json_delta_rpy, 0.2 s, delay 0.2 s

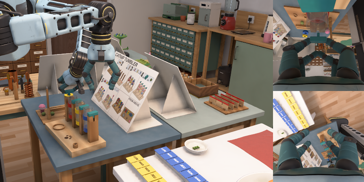R 404 -340 331, 0 1 -100, -100 4 0, 45, tips 18 -31 131, 19 30 131, -19 31 131, -19 -30 131. L 273 27 188, -32 64 -70, -89 -45 0, 33, tips 19 24 130, 19 -25 131, -19 -6 125, -19 4 125. Base. Camera 361 -1252 661, 16 92 -36, 99 -16 4

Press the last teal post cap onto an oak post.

{"right": {"grip": 0.41}, "left": {"position": {"x": 0.0, "y": 0.4, "z": -7.3}, "rotation": {"roll": -0.4, "pitch": 0.1, "yaw": 0.1}, "grip": 0.16}}
